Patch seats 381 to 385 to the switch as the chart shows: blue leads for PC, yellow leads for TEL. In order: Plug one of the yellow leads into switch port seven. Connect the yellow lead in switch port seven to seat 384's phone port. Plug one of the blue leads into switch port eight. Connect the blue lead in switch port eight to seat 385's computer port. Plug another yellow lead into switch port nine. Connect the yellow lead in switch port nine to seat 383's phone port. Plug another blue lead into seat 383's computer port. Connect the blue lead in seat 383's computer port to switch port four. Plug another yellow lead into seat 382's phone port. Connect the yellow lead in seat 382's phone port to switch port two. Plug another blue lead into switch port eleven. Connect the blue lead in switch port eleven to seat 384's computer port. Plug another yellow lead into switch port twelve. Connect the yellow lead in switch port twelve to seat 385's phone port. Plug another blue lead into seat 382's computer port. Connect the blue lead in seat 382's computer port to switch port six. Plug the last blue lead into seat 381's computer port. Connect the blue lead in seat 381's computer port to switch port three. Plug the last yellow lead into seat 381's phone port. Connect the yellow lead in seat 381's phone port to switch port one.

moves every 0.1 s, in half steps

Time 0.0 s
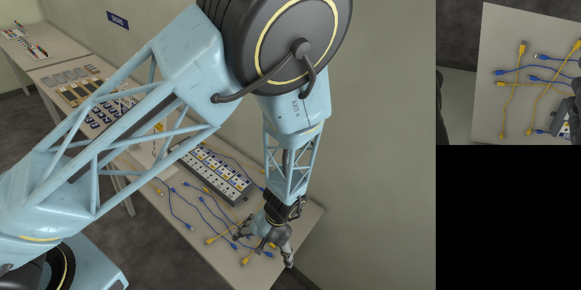C543 R552693335500600500419500558152t500408676i530590678m500590678r470590678e516516313

hold
Ri500503499r500503499
Ri500513494r500513494
Ri500520490r500520490
Ri500528482r500528482
Ri500522485r500522485
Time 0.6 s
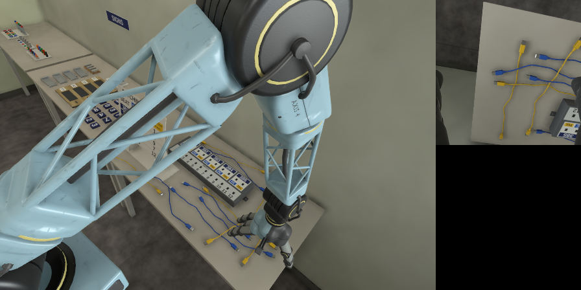C543 R552693335500600500419500558152t500407676i530614666m500590678r470614666e516516313

Ri500515489r500515489
Ri500507494r500507494
hold
Ri500501499r500501499
R502484499498502501500t500504500m500497500
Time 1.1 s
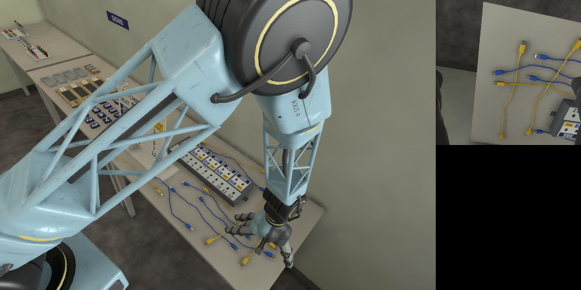C543 R552693335500600500419500558152t500407676i530621660m500590678r470621660e516516313

R502458496495504503500t500507500m500493500
R504428492490508507500t500510500m500490500
R507404488485512510500t500511500m500490500
R510390486482516512500t500510499m500490499
R512386482481518515500t500508499m500489499
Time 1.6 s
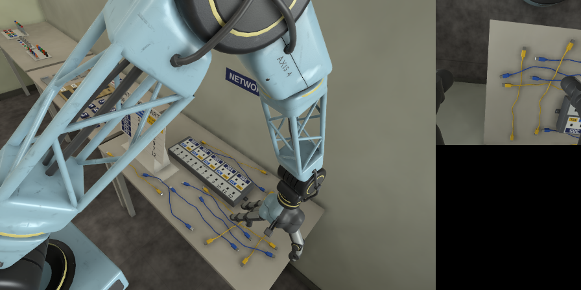C543 R554670332492599489425501566130t500422676i530623659m500575678r470623659e506505311

R513388479481520515500t500506499m500489499
R513388479484520516500t500506500m500490500
R513388479485522517500t500507500m500490500
R513388477486522519500t500508500m500489500
R512400478489520517500t500508500m500488500
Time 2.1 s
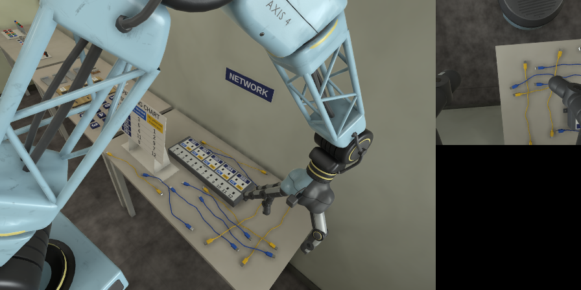C543 R557641326476595480438501579104t500431676i530623659m500559678r470623659e496497308

R509420484492516513500t500509500m500488500
R503450491495510511500t500509500m500488498
Rt500509500m500488493
R502498499t500509500m500488488
Rt500509500m500489485
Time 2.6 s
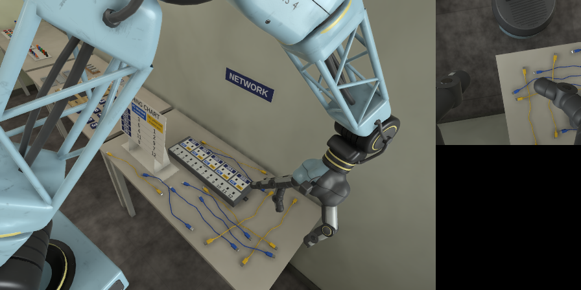C543 R558632325469593479443499582073t500443676i530623659m500539669r470623659e495495306

Rt500509500m500490489
Rt500509497m500490494
R500500500t500510491m500490498 B500500505
Rt500511486m500494499 B500500515
Rt500511485m500496500 B500500527
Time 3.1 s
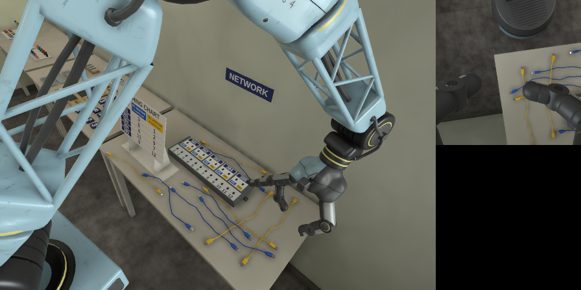C543 R556632328469593478441499581044t500459666i530623659m500526660r470623659e494495308

R498500504t500511489m500498500 B500500537
Rt500509494 B500500546
Rt500507498 B500500555
R498498501t500506500 B500500562
Rt500505501 B500500568
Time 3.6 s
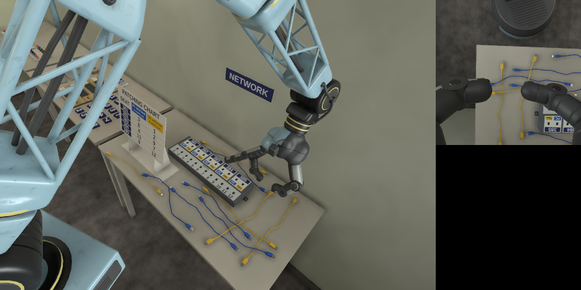C543 R543632355474593473427499568030t500471657i530623659m500524660r470623659e487495321

Ri500503497r500503497 B500500572
R498500501 B500500576
B500500577
Rt500501500 B500500577
B500500574
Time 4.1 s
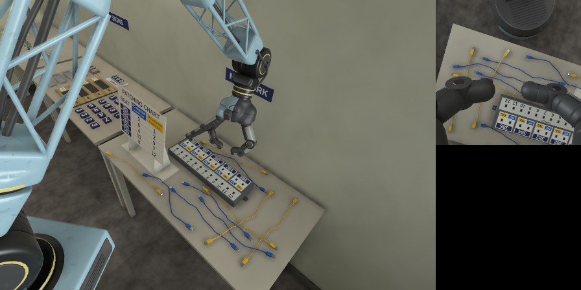C543 R515632387483593467411500545028t500473658i530623659m500524660r470623659e471495339

B500500571
B500500566
B500500559
B500500551
R502500498 B500500542
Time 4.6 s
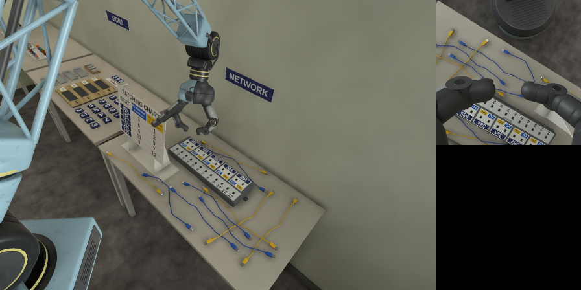C543 R488632406491593464403500525028t500473658i530623659m500524660r470623659e454495350

B500500533
B500500522
R502500498 B500500511
R504500499 B503500502
B512500499
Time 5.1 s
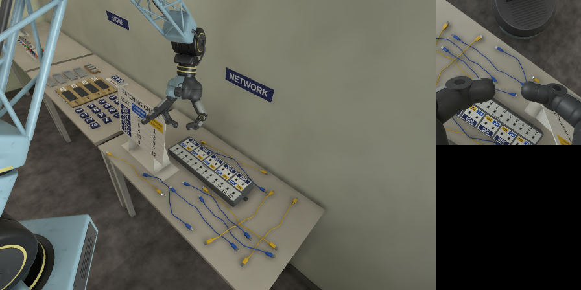C543 R481632409492593464402500519028t500473658i530623659m500524660r470623659e448495352

B523500499
B533500500
B542500500
B551500500
B558500500
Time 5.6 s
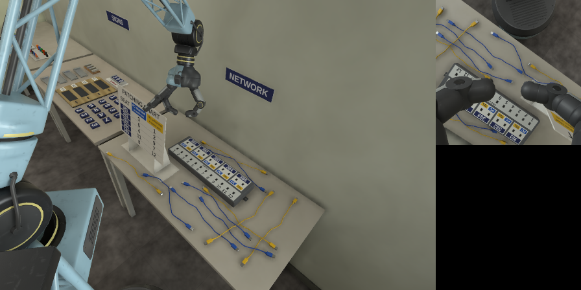C543 R478632430492593464402499519028t500473658i530623659m500524660r470623659e446495371

B564500500
B568500500
B570500501
B569500501
B568500500
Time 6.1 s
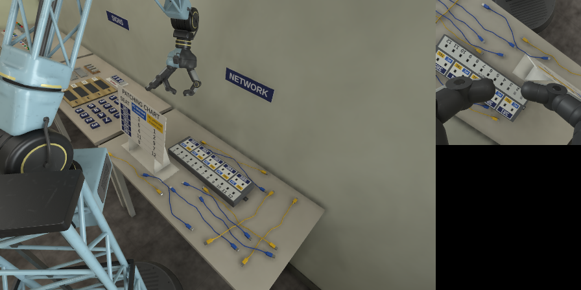C543 R472632466492593463402500519028t500473658i530623659m500524660r470623659e440495405

B565500500
B560500500
B553500501
B546500500
B536500500
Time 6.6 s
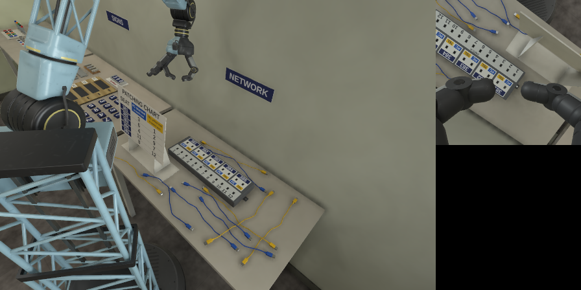C543 R467632495492593463402500519028t500473658i530623659m500524660r470623659e435495435

B526500500
B515500501
B506500498
B500500491
B499500478
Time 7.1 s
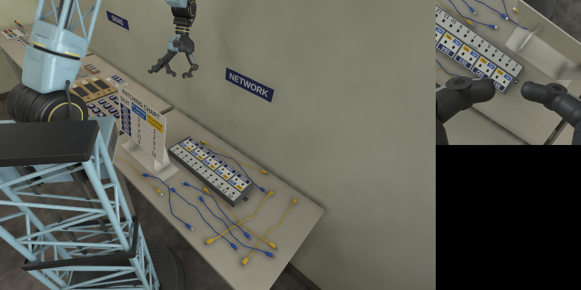C543 R468632499492593463402500521028t500473658i530623659m500524660r470623659e435495442

R502500498 B500500465
B500500453
B500500443
R502500498 B500500435
B500500430
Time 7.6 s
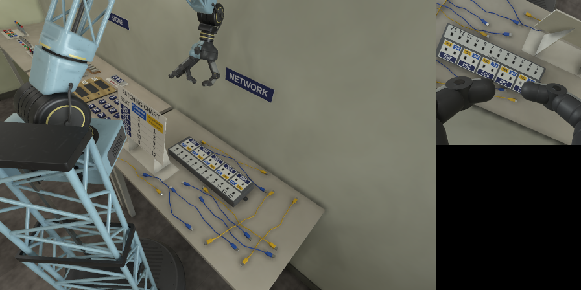C543 R494632483485593466408500539028t500473658i530623659m500524660r470623659e449495435

R502500500 B500500428
B500500427
B500500429
B500500433
B500500440
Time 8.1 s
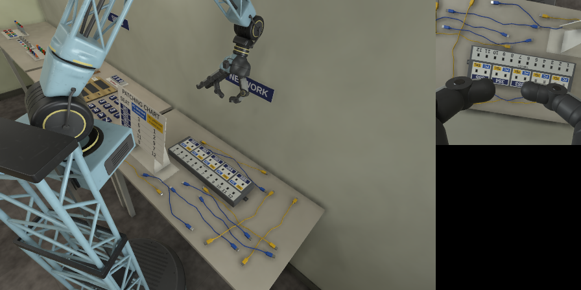C543 R522632455477593471421499562028t500473658i530623659m500524660r470623659e466495420

B500500449
B500500460
R496500501 B500500473
B500500486
R497500503
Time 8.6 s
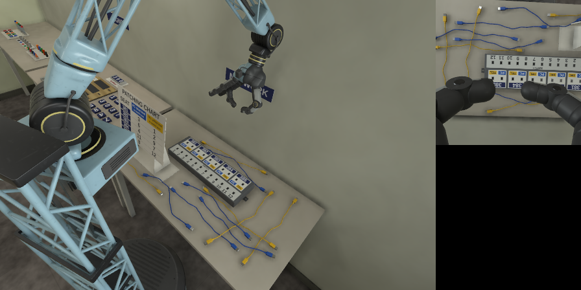C543 R531632442473593474428499570028t500473658i530623659m500524660r470623659e473495412

hold
hold
hold
R500502500
R500512500e500512500
R500528500e500528500
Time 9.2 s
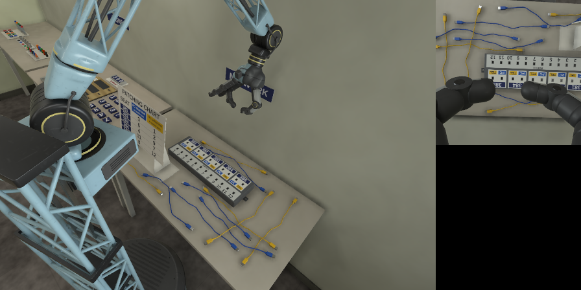C543 R531634442474593474428500570028t500473658i530623659m500524660r470623659e473496412

R500542500e500542500
R500546500e500546500
R500542500e499544498
R500528500e497532499
R500512500
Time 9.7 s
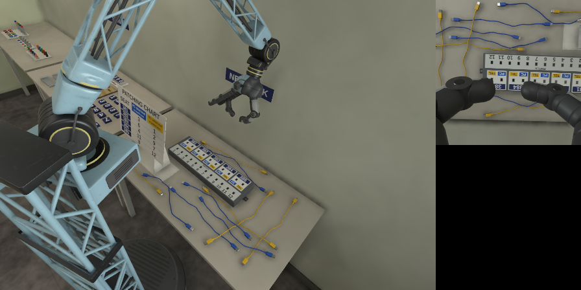C543 R531644442474593473428500570028t500473658i530623659m500524660r470623659e473507412

hold
R499500498
hold
hold
E496500
E476499
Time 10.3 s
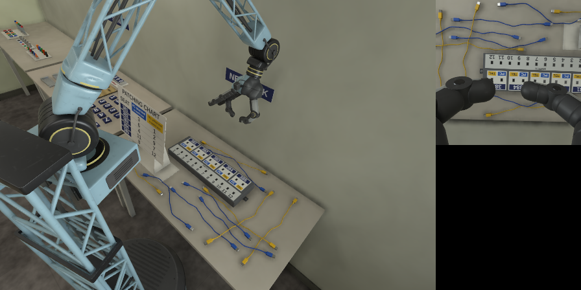C543 R531644442474593473428500570028t500473658i530623659m500524660r470623659e473507412

E445499
E411498
E389498
E385498
E403498
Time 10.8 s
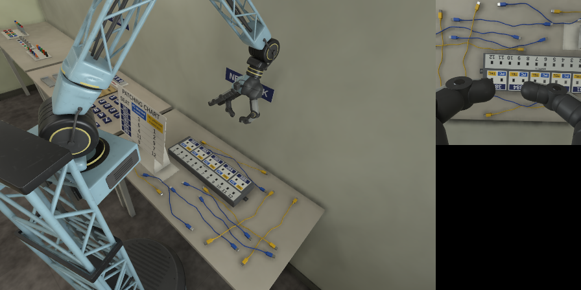C543 R531644442474593473428500570028t500473658i530623659m500524660r470623659e473507412

E436498
hold
hold
R499500502
hold
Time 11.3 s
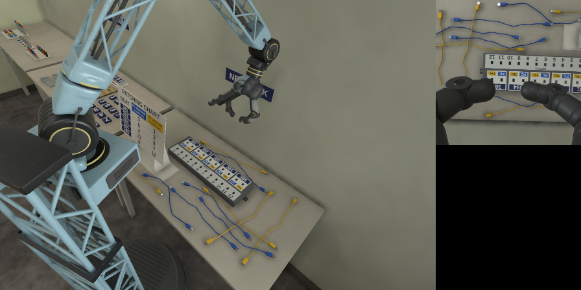C543 R531644442474593473428500570028t500473658i530623659m500524660r470623659e473507412

R500500500
hold
R499500497
R497502489494508494500
R496506479486516485500
R494512466477526475500
R490514457475532467500
